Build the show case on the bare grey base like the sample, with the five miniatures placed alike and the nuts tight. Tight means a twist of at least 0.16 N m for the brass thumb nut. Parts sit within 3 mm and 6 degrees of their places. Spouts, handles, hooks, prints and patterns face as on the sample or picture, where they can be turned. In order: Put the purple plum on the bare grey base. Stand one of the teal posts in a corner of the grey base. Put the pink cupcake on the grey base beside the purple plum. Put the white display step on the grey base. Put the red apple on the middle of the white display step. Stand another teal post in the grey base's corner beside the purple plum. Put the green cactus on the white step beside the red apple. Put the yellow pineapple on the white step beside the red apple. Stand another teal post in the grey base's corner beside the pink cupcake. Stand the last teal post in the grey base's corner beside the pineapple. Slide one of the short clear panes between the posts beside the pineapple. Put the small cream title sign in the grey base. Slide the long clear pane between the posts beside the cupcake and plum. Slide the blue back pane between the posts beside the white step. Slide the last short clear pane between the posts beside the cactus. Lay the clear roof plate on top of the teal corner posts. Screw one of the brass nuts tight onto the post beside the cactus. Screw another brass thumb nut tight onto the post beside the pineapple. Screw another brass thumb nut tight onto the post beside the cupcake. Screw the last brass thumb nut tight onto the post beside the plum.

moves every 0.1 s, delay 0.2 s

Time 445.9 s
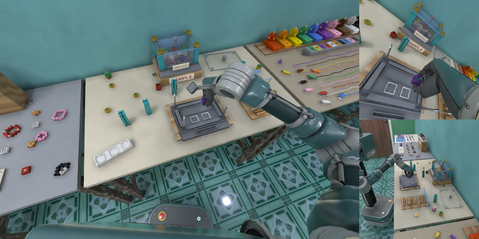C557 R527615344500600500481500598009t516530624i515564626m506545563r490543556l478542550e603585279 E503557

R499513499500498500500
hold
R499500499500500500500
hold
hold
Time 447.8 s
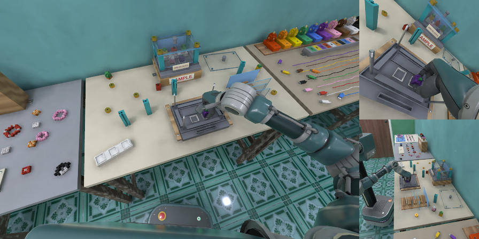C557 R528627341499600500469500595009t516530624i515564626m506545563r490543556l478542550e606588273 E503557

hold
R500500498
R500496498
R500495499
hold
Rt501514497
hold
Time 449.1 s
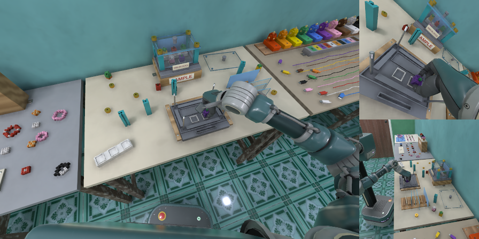C557 R529626340500600500469500595009t515530625i515563626m506545563r490543556l478542550e606588272 E503557

hold
R498500499
R497500499500501500500
hold
R498500499
R500502500
R500504500
R500505500
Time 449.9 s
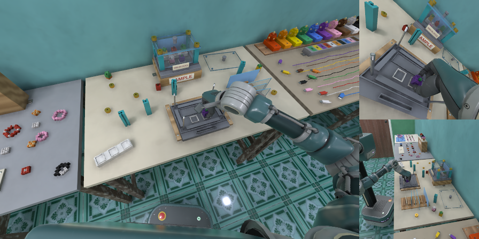C557 R528626340500600500470500595009t515530625i515563626m506545563r490543556l478542550e606588273 E503557

R499505499
R499505499
R499505499
hold
hold
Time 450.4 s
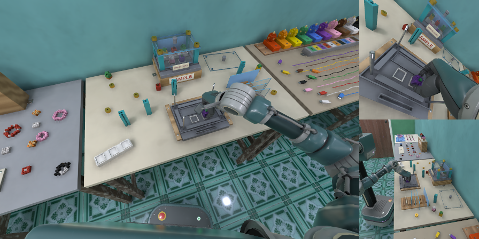C557 R528627341500600500470500595009t515530625i515563626m506545563r490543556l478542550e606589273 E503557

R499502499t501507498i501493498
R499500499t500501500i500500501
R499499499t500499500i500501500
Rt500499500i500502500
Rt500498500i500502500
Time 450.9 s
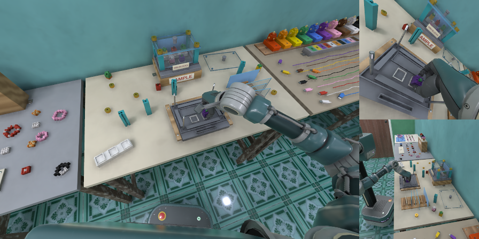C557 R528627340500600500470500595011t515528625i515564626m506545563r490543556l478542550e606589273 E503557

Rt500498500i500503500
Rt501495499i500507499m500499504r500499504l500499503
Rt500497499
Ri499507500m500499508r500498507l501498506
Rt500501500i499503500m500500508r500498506l501498507
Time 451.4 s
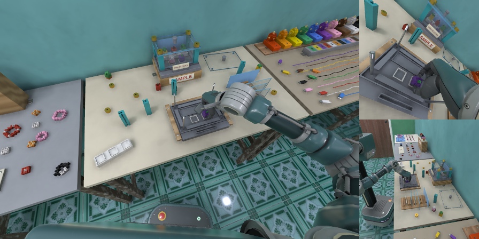C557 R528627340500600500470500595017t515524624i516568625m506544565r490542558l478541552e606588273 E503557

Rt500505500i500496500r500499506
R500499498
Rt500504500
R500499497t500503500i500496500
R499500498t500503500i500496500
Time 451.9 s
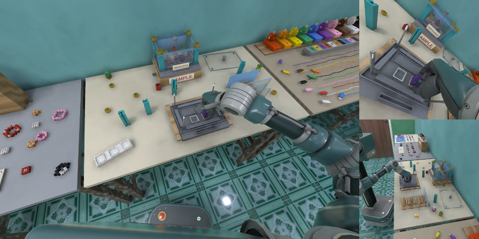C557 R528627340500600500470500595014t515528624i515569625m506544574r490540566l478539560e606588272 E503557

R499502499t500503500i500496500
Rt500502499i500498499
Rt501507498i501493498m500500498r500500498l501500498
Rt501512497i502489497m500500497r500500497
Rm500500497l501500497
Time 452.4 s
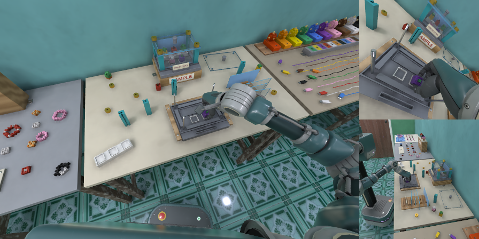C557 R528627340500600500470500595011t515529624i515566625m506544574r490540566l478539560e606588272 E503557

Ri501489497m500500497r500500497
R499500498t501511497m500500497r500500497l501501497
Rm500500497
Ri502489497m500500497r500500497l500500498e502496500
Rm500500497l500500498
